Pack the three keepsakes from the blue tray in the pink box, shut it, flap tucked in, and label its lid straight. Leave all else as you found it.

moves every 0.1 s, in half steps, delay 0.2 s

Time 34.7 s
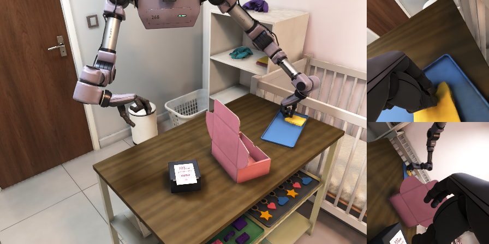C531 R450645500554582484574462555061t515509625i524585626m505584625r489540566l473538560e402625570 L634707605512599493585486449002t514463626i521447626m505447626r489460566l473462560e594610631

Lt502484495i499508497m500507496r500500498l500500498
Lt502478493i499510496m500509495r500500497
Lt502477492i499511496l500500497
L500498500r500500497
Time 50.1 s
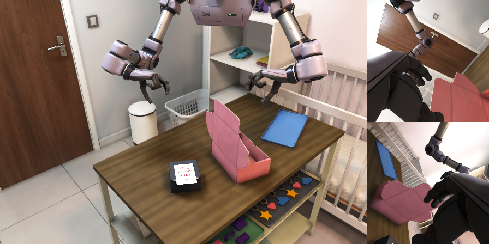C531 R467635527542582462591462518061t515509625i524585626m505584625r489540566l473538560e452624610 L562625505444583499556538427060t515491624i524415625m505415625r489460566l473462559e629616556

L498498499 B495572435
B495573433
B495571435
B496571436
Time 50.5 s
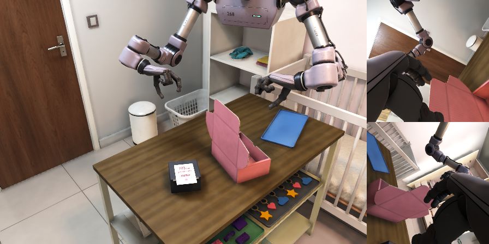C531 R479635535533582454593462499061t515509625i524585626m505584625r489540566l473538560e481624620 L568625495445583511540538417060t515491624i524415625m505415625r489460566l473462559e643616531

B496569438
B495568438
B495564441
B495562443
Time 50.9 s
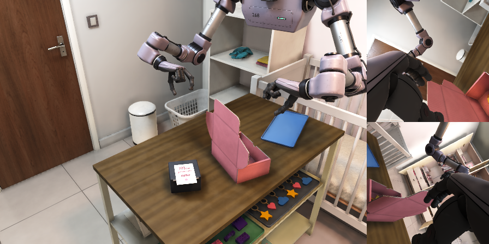C531 R493635541523582448591462481061t515509625i524585626m505584625r489540566l473538560e511624624 L571625484448583521523538410060t515491624i524415625m505415625r489460566l473462559e652616504

B495560446
B496555451
B496551454
B496548456
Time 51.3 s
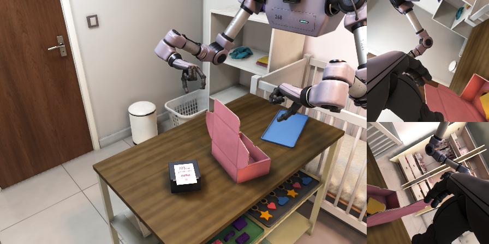C531 R505635543514582445586462465061t515509625i524585626m505584625r489540566l473538560e537624622 L572625473453583530507538408060t515491624i524415625m505415625r489460566l473462559e656616480

B496543461
B496538465
B497532471
B497526476
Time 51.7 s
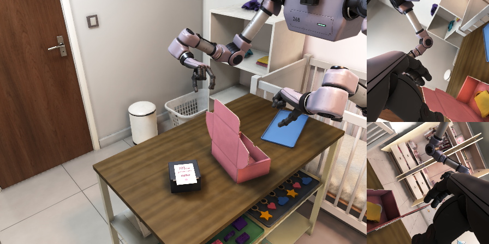C531 R515635544507582444580462454061t515509625i524585626m505584625r489540566l473538560e557624618 L572625466457583536495538408060t515491624i524415625m505415625r489460566l473462559e656616461

B498520481
B498516486
B499510491
B499504496
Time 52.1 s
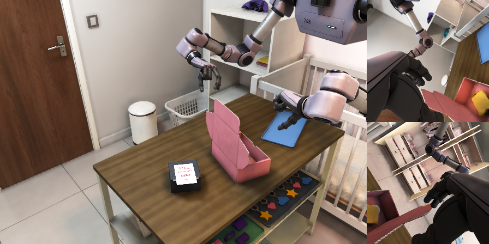C531 R520635544502582443577462448061t515509625i524585626m505584625r489540566l473538560e568624614 L571625461460583539488538408060t515491624i524415625m505415625r489460566l473462559e654616450

hold
hold
hold
hold
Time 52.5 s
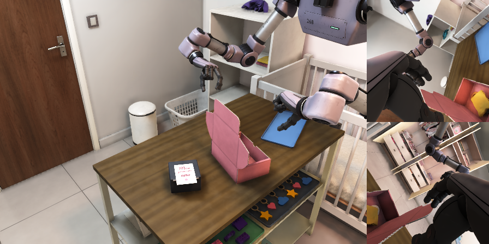C531 R521635544501583444576462447061t515509625i524585626m505584625r489540566l473538560e570624613 L571625460460583540486538408060t515491624i524415625m505415625r489460566l473462559e654616447

hold
R500514497 L492508504
R499530494 L484520507
R499552492 L470538514
R499574486 L457556521
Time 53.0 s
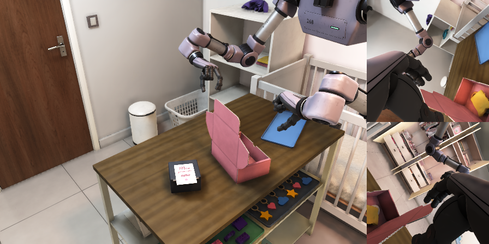C531 R521636544501583444576462447061t515509625i524585626m505584625r489540566l473538560e571624613 L570626461460583540486538408060t515491624i524415625m505415625r489460566l473462559e653617448

R500578482 L448566525
R501570480502500501500 L446568525
R502560478 L446568525
R502550478 L451568525
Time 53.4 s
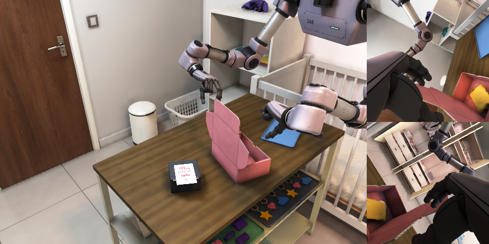C531 R521650541502582443576462447061t515509625i524584626m505584625r489540566l473538560e574626607 L561637465460582541486538409060t515491624i524415625m505415625r489460566l473462559e643622459

R503534484 L463562524497500500500
R502522488 L472558521
R500510497 L480550518
L487544515
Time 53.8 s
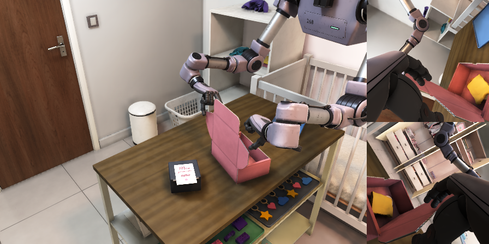C531 R522661536501583444576462447061t515509625i524584626m505584625r489540566l473538560e575627601 L551652470461583541486538409061t515491624i524415625m505415625r489460566l473462559e631624469

L493532512
R500500500500502500500 L495520506
R501500498503510497500 L497508503500492497500
R504500498505518494500 L500502503499482492500
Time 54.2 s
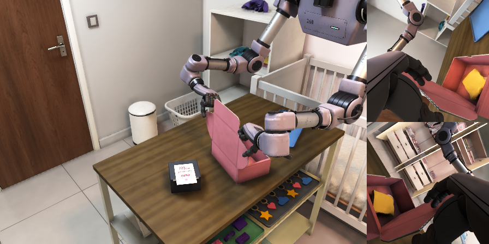C531 R521663536501583444576463447061t515509625i524584626m505584625r489540566l473538560e575627600 L548662474461583540486538408061t515491624i524415625m505415625r489460566l473462559e628624473

R508502499505526494500 L505502507500472490500
R510502500504534493500 L506502508502466494500
R514502501499538494500 L512502510505464497500
R517502501497538495500t500501500 L511502512506462499500
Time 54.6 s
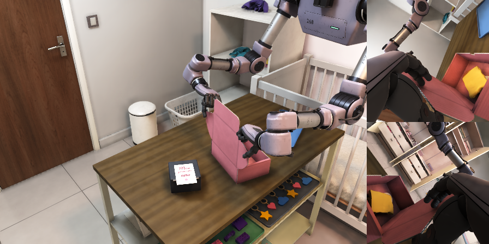C531 R522663536497584446567462436061t515509625i524584626m505584625r489540566l473538560e579629602 L547663475460585535499538407061t515491624i524415625m505415625r489460566l473462559e632626475

R517502498495536496500 L511504512507462501500
R517504498495536496500 L510504513507462501500
R518504497494538495500 L510504516507462501500
R519504495492538494500t502501500 L509504518508462499500t502499501
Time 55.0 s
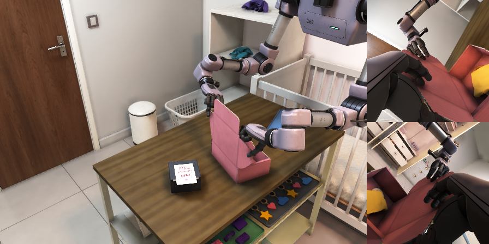C531 R525663536486584448545459421061t514509624i524584626m505584625r489540566l473538560e592634608 L549663476453584526525541412061t514491624i524415625m505416625r489460566l473462559e645632480

R520502491494538492500 L508502519511462499500
R520502488494536492500t503502500 L507502524511464499500t503498501
R520502488492532494500m500501500 L505502522510468500500
R515502491494524495500t503503500 L502502517507476501500t502497500i500502500m500502500
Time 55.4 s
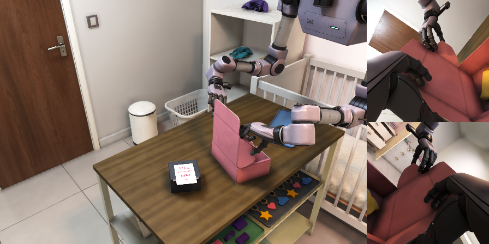C531 R528663535475583450519454413061t513508624i524584626m505584625r489540566l473538560e607636610 L551663479447583517549546426061t514492625i524415625m505417625r489460566l473462559e657636489

R508502494497514497500t503503500 L501502508504486501500t501491499i500505500m500505499r500499498l500500499
Lt501486499i499507500m500506499r500500497l500500497
Lt501486499
Lt501502500i500496500m500495501r500500502l500500501
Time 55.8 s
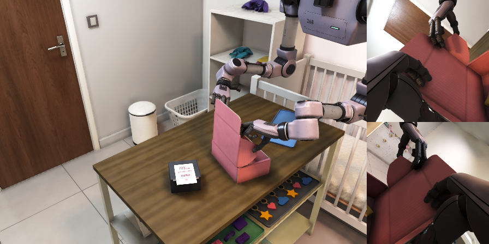C531 R531663533470582452502450413061t515509624i524584626m505584625r489540566l473538560e618637606 L552663482445582512561550438059t514491625i524417625m505418625r489460566l473462559e662637499

Rt501502500m500499500 Lt501501500i500501500m500500501
R501502498501498498500t500501500i500496500m500495500 L499500502500502500500i500505500m500504501r500500502
L502502501500504497500t501499500i500505500m500505500l500500501
R502504501504496498500i500496500m500495500 L502504501498506496500i500505500m500505500
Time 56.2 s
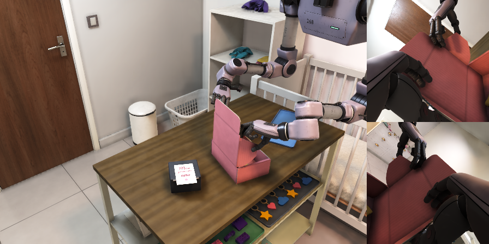C531 R531663533469582452501450413061t515509624i524584626m505584625r489540566l473538560e618637606 L552663482444582512561550439055t514488624i524419625m505419625r489460566l473462558e662637499

R503506503504492498500i500495500m500495500 L503504500497506495500i500505500m500505500
R500504503504492498500i500495500m500495500 L504504498497506495500t501499500m500505500
R502504504506494499500i500495499m500495500 L504504498498508496500i500505500m500505500
R502504504506494499500i499494499m500495500 L504504498498508496500i500505500m500505500
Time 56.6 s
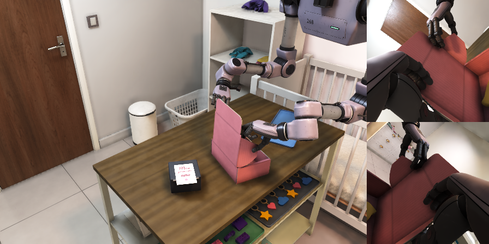C531 R531664534472584453504452412056t514508624i523580626m505578625r489540566l473538560e616637606 L553664482447584512560547436048t514489624i523426625m505426625r489460566l473462559e661637498

R502504504505492497500i499495500m500495500 L506504499497508495500i500505500m500505500
R502504504505492497500m500495500 L504504501498508493500i500505500m500505500
R502504501504494498500i500496500m500495500 L504504501499506494500i500505500m500505500
R504504498504494498500i500495500m500495500 L503504503500506497500i500505500m500505500
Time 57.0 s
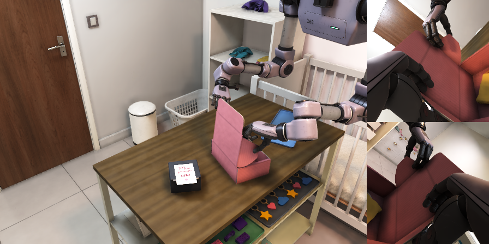C531 R532665535476586455509456411048t514509624i523573625m505572625r489540566l473538560e614637606 L554665482451586514558544431041t514488624i522433625m505432625r489460566l473462559e659637496

R506504499503492497500i500495500m500495500 L503504505501506496500i499505500m500505500
R506504499501494496500i500496500m500495500 L502504504501506496500i499505500m500505500
R506504499501494496500i500495500m500495500 L502504507501508496500i499506500m500506500
R507504498501494496500i500495500m500495500 L503502505501508496500i499506500m500506500
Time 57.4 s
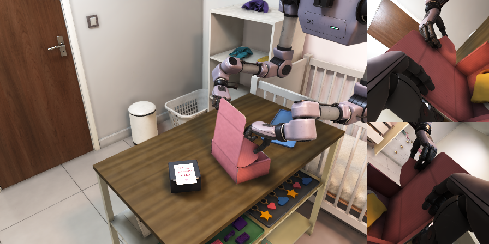C531 R533666535479588456513458410043t514509624i522567625m505566625r489540566l473538560e612637606 L555666483454588516556542428035t514488624i522439625m505438626r489460566l473462559e658636495

R505502497501492496500i500495500m500495500 L502502507503506497500i499506500m500506500
R506502492501492496500i500495500m500495500 L500504510504506498500i499506499m500506499
R509504489498492496500i500495500m500495500 L499504514506508499500t502491500i500502499m500502499
R510506485494492495500i500495500m500495500 L497504516507510501500t502485499i500503498m500502498r500499499l500500498
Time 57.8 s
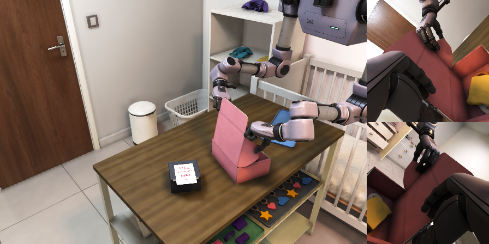C531 R534666534484589456516459410038t514508624i522562625m505560625r489540566l473538560e610637605 L555666484458589519553541426030t514490624i521445626m505445626r489460566l473462559e656636494

R512508482492490494500i499495500m500495500 L496506520510510500500t502480498i500504498m500503497r500499498
R514508480495490493500i499494500m500495500 L495508522508510499500t502482498r500499498l500500497
R514510480499492494500t500507501i500497500m500499500 L495510522504508498500t501483498i499506499m500506499r500499498
R514510480500494497500t501513500i500498498m500498498r500503504l500500499 L496510520i500505499m500505499l500500498
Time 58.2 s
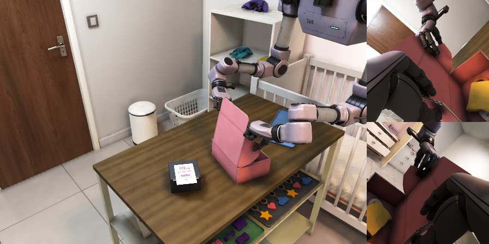C531 R535666533489587452520454413034t515506624i521556626m505554625r489537562l473538560e607636606 L555666486458587526548546425018t515483624i521450624m505449624r489462561l473462558e655636492

Rt501519499i500497497m500497497r500503502l500500497 Lt501487497i500505499m500505499r500498501l500500498
Rt502520498i500496497m500495497r500503501 L499512514498504496500t501487497i500505499m500506499r500497502l500500498
Ri500497499r500502501l500500497 Lm500506499l500499498
Rt501514498i500495500m500495499r500502501l500500498 Lt500487497i500503499m500507498l500499498
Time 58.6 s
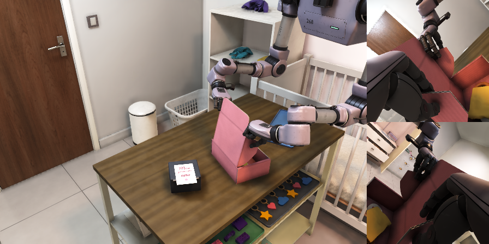C531 R536666532492585448521451416025t514511624i521551624m505550624r489537559l473538559e606636607 L554666488458586530546548425005t516475624i520456623m505453623r489463555l473462555e654636491

R509512486507496498500t500506499i500498501m500498501r500503502l500500498 Lt501486497r500497503l500499498
Rt500506500i500498501l500500498 Lt501485497l500499498
Rt500507500i500498501m500497501r500504504l500501498 Lr500497503
Ri500497499l500501499 L500510510r500497503l500499499
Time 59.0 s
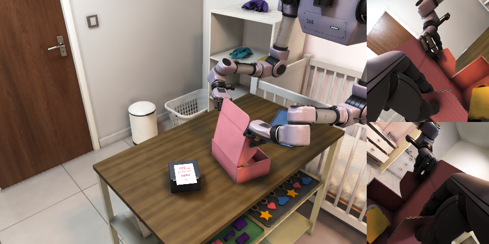C531 R536665531492585448521451416011t515520624i520547623m505546623r489537556l473538556e606636607 L554666488458585530545549425003t515474624i520457623m505455624r489461554l473461553e654636491

R505508494503498500500t501509499i500496499 L499506507
R503504497502500501500t501511498m500498499 L500504503498500499500
R501500498500506503500t501512498m500497498 L499500502499496504500
R501496498498514506500t501512498i500499500m500495497r500502502l500501499 L500496500498492506500
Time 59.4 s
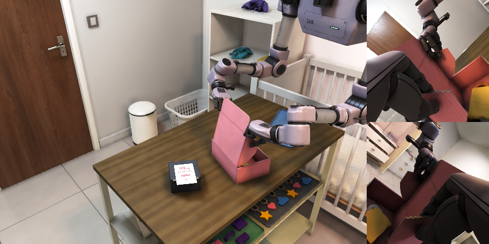C531 R536666532492585448521451416008t515521624i520542623m505545625r489539556l473539554e606636607 L554666488458586530545548425003t515473624i520457623m505454625r488459553l472460551e654636491

R504496495494520511500t501512498i500498499m500493496 L500496503495486512500
R506500492491526514500t502513498r500502499l500501498 L499500507494482516500
R510500490490530515500t502514497i500498499m500491495 L501502508494480516500
R508500491490530515500t502515497r500501499 L501500508494482516500
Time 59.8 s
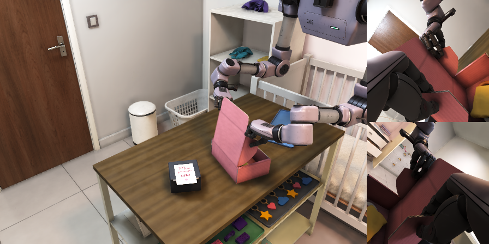C531 R536665532484583447515449415006t514524624i520542622m505547625r488541558l472539553e612637608 L554665487452584526547550428003t515473624i520457623m505453625r488458555l472460551e657636493

R505500494493526512500r500501499l500500499 L499500507496484515500m500509495r500499500
R504500495495520509500 L499502504497488510500
R501500496496510507500 L497500503499494507500
Lt501491498i500502499m500507496
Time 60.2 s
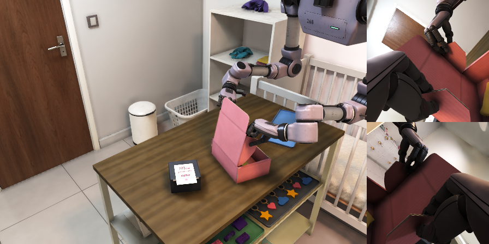C531 R537665530465577447503444417005t515524624i520541622m505546625r488542557l472540552e625636605 L554665488440578516551553432003t515473624i520457623m505453626r488458556l472460551e664637500

Rt501512498i500501500
Rt501510498m500493495 L500500500t500491498
hold
R504502501497500503500 L504504501499500504500
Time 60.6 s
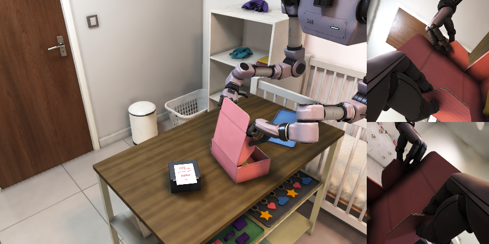C531 R537665530460576448501444417005t515524624i520542622m505546625r488543556l472540551e628636603 L554665489438577514551554433003t515473624i520456623m505453626r488457556l472460551e665637501

R512506505494500511500 L512508505497500510500
R522514508490500518500t501512498m500492495 L522516511492500519500t501490498m500508495
R534524512486500527500t501513497i500499500m500491495 L533524514490500528500t501489498i500503499
R537530515483498533500t501515497 L537532515489500532500t501487497i500504498m500509494
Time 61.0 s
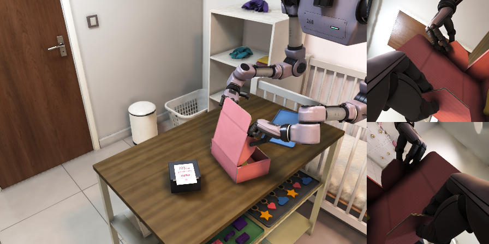C531 R538666531457572446504442419005t515524624i520542622m505546625r488543556l472540551e630636605 L555666489434574513548555432003t515472624i520456623m505453626r488457556l472460551e667637501

R539536516483496533500 L537536515488502534500
R534538515486494533500t502513497i500498499m500490494 L535540514486506533500
R533542517489490532500 L534544510486510530500i500503499
R526542516495486532500 L530544504481512526500
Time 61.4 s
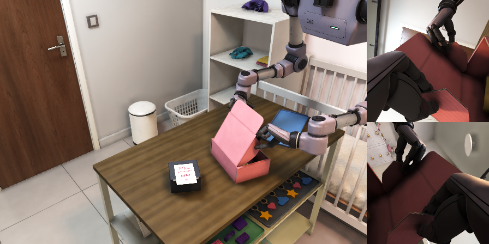C531 R545672534443554438519436426003t514526624i520543623m505546625r488543556l472540551e634634615 L562672492418557508534558426002t514472624i520457623m505453625r488457555l472460551e678635501

R519540515500484531500 L526542503478514523500
R515536513503484528500 L519538502478514518500
R510526510502488520500 L513528500483512512500
R505516507501492511500 L508518499491508505500t504488497m500511494
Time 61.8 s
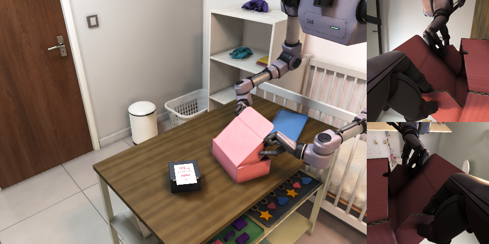C531 R551680537438538431542442430003t514526624i520542622m505546625r488543556l472540551e629634622 L568680493409541508516551416002t513472624i520456623m505453625r488457555l472460551e681635496

Rm500489492
Lt504489497i499506497
hold
hold
R500502503t502506499i500499500m500494497 Lt502495499i500502499m500506497
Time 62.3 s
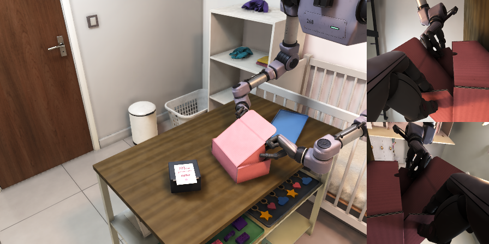C531 R551683538439533429549446432003t513526624i520542623m505547625r488543556l472540551e626634623 L570683494408537509510546412002t514471624i520455624m505453626r488457555l472460551e680635494

Rt500499500i500499500m500499500 L503504497498500499500t500501500i500499500m500501500
Ri500500499m500501500 Li500499501m500499500
R499502502t500499500i500502500 Lt500501500
R499502502t500499500i500502500m500500499 Lt500502500i500500501m500500499
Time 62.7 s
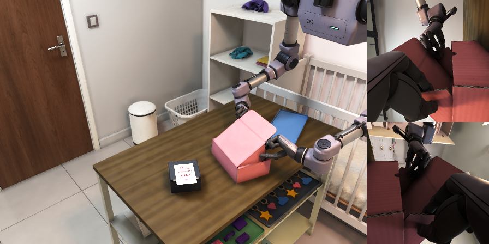C531 R551683538439533429549446432005t513526624i520544623m505548626r488543556l472540551e626634623 L570683493408537509510546412003t513471624i520454624m505451627r488457555l472460551e679635494

Rt500498500m500500499 L500500497i500499500m500500499
Rt500495500i500504500m500504499 Lt500505500i500496500m500496499
R499502502503500503500t501494500i501511501m500513500r500498504l500499504 L501502496t501507500i501488500m500486500r500502504l500501504
R499508502513500506500t501497500i502517502m500516499r500497506 L501508496493498496500i502479499m500485499r500503506l501502505
R500514503526500509500t501501500i501516502r500497507l500499505 L501514496482494493500t501502501i502481499r500503507l501502506
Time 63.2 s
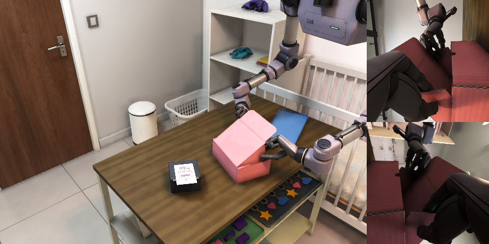C531 R551683538439534429549445432011t513523624i520546623m505551626r488543556l472540551e626634623 L570684493408538509510546412008t513474624i520452625m505449626r488457556l472460551e679635494

R501520506532502511500t501503500m500505499r500499506l500499504 L501518496481492492500i501490500r500501506l500501504
R498520509530502511500t501503500m500500501l500499504 L502518494482494493500t501498500i500499501m500499500r500500504l500500503
R497510503519500508500t501503500i500502500 L501512496488496495500t501497500r500500503l500500502
Rt500503500r500500501 Lt500497500i500502500
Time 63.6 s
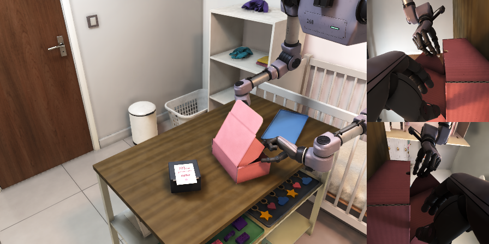C531 R551687539436541435552461424029t514522624i522564625m505567625r489540563l473538557e629634621 L570687492409542502515537408030t514479624i522432625m505435625r489460563l473462557e681635496

R500500500t500503500 L498500499498500499500t500497500r500500501
Rt500503500 Lt500497500
Rt500503500 Lt500497500
R502500501t500499500i500504500m500504499 L502498501t500501500i500497500m500496500
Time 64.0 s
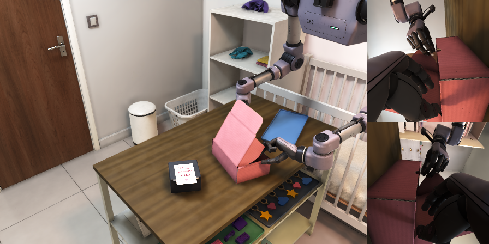C531 R551688540435544438553469421026t515525624i522565625m505566626r489540566l473538559e631634620 L570688491410544498517531406026t515475624i522434625m505435625r489460566l473462559e681635498

R512498505t500494500i501507500m500507499 L513496506t500505500i501493500m500493500
R526494509500502500500t500491500i501510500m500510499 L525494510t500507500i501492500m500492500
R546490517t500489500i501511500m500511500 L544492516m500494500
R555484524t500489500i501511500m500511500 L556484517
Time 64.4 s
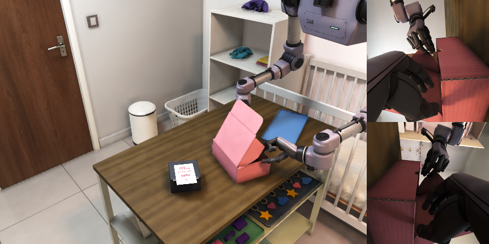C531 R551688540435544438553469421029t515525624i522569625m505569625r489540566l473538559e632634621 L571688491410544498517531406029t515475624i522432625m505431625r489460566l473462559e682635498

R548474537t500488500i501511500m500511500 L560474506
R533466548t500488500i501511500m500511500 L555466486
R506464562t500488500i501511500m500511500 L546464457
R484466573t500489500i501511500m500511500 L539466436
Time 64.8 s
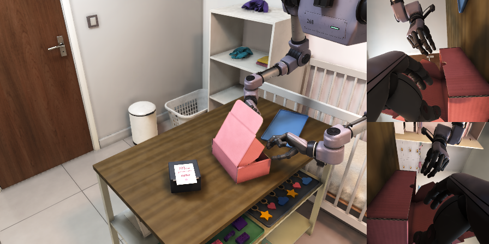C531 R562684546434545439552469421056t515512624i524582625m505582625r489540566l473538559e642629627 L582684494411545498517531406039t515480624i523426625m505426625r489460566l473462559e694631499

R476472563t500489500m500511500 L527474439
R480482546t500489499i501509500m500511500 L517482454
R490490525i501505500m500508500 L509490474
R496498507
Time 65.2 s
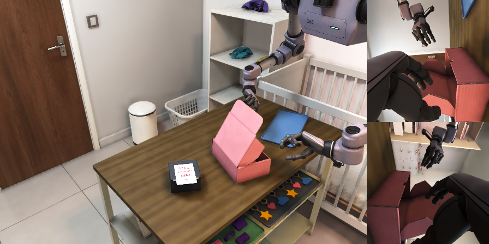C531 R561677560434545439553469421084t515497624i525596625m505596625r489540566l473538559e638622647 L591677483411545499517531406040t515480624i523426625m505425625r489460566l473462559e705623483

Ri500503500
L500500500
hold
Lt512494501i501490501m500497501r500500501
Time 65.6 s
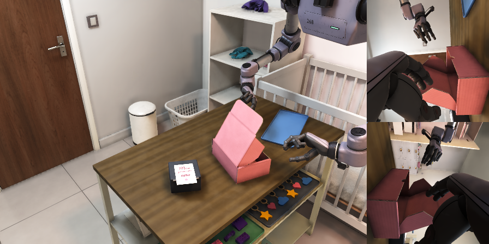C531 R559676563434544439553469421096t515490623i526603625m505604625r489540566l473538559e635620651 L592675480410544498517531406040t515480624i523426625m505425625r489460566l473462559e706621479

Lt539475494i503472498m500484503r500502513l500500504
Lt552454478i505450486m500450497r499479545l499495525
Lt539439462i506445474m500434483r495429550l493462544
Lt504437455i504461476m500448480r491398518l485425528
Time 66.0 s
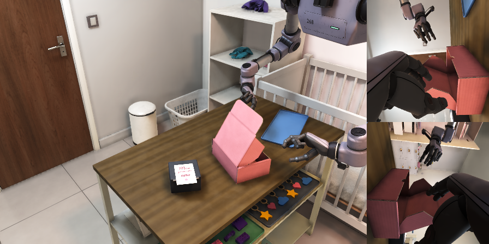C531 R559676563434544439553469421096t515490623i526604625m505604625r489540566l473538559e635620651 L592675479410544498517531406041t541468624i525407625m505415628r489462574l473463562e706621479

Lt484457469l484425503
Lt484479486i501493493m500490491r496462481
Lm500493493r499490491
Lt498498499i500498498r499494494l498493493
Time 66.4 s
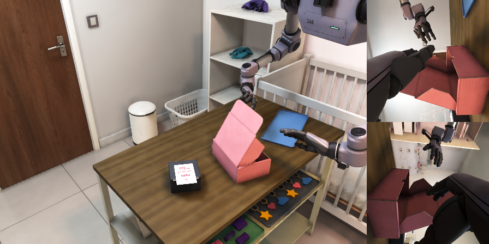C531 R559676563434544439553469421096t515490623i526604625m505604625r489540566l473538559e635620651 L592675480410544498517531406027t560399576i530360600m505354609r481363605l458389595e706621479

R498498499 L499500502m500496497
R487496497500498497500 L495494506503500497500m500498498
R471492494502494494500 L489486517506500492500t498499500m500499499
R446484487505490488500 L477476531513498487500t501501500
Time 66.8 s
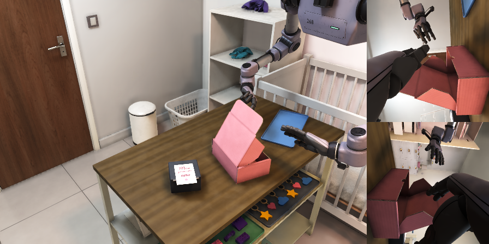C531 R559675563435544439553469421096t515490623i526604625m505604625r489540566l473538559e635620651 L592675480411545499517531406029t556396574i530357597m505347603r480355598l456378586e706621479

R421478479505486481500 L467464543519494480500
R407474475505482478500 L461456548520494475500t501500500
R404472472505480478500 L459454549523494475500t498499500
R406474467506480477500 L461456548524492473500t499499500
